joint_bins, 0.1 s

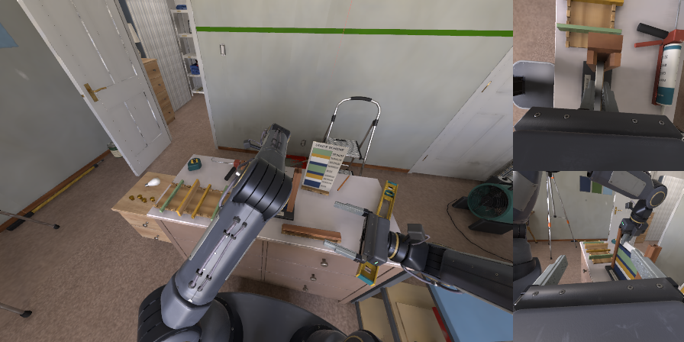R joints 22 6 -9 132 66 82 25, 338 -143 311, 29 95 -7, 94 -28 18, 110. L joints -47 62 -58 63 8 78 95, 572 130 218, 0 36 -93, 100 -1 0, 11. Torso joints 520. Base. Camera 54 15 739, 72 15 -68, 20 -98 0

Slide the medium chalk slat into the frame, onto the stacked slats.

128 128 128 128 128 128 128 255 128 128 128 129 128 127 128 61 128 128 128 128
